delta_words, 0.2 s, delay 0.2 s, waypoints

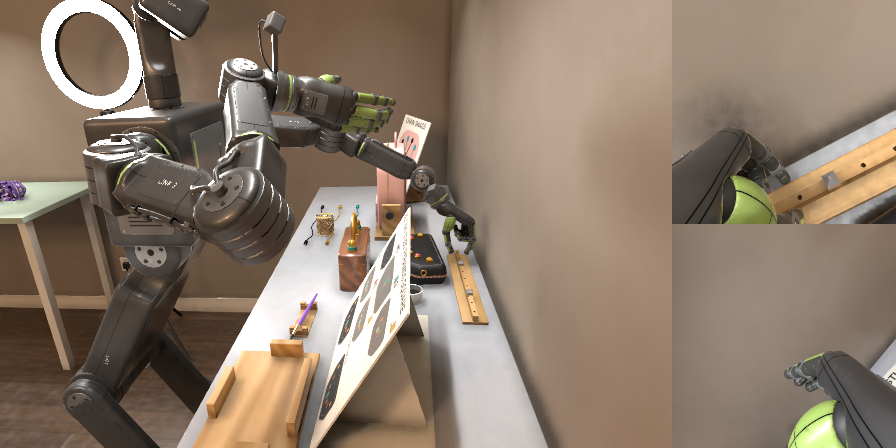R 43 68 852, 56 2 83, 76 38 -52, 96, tips 15 -12 123, 21 106 124, 4 106 125, -13 107 122, -28 104 102. L 317 530 1168, -6 97 -22, -99 -4 12, 15, tips 15 -26 124, 15 -68 126, 6 -44 74, -10 -40 66, -21 -39 59. Base. Camera 577, -2 35 94, 100 5 0

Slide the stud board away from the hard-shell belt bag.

R right 0 tipaway 0 L down 3 near 2 tipnear 3 tipleft 1 open 1i500500500m500500500r500500499l500500500 B500500500
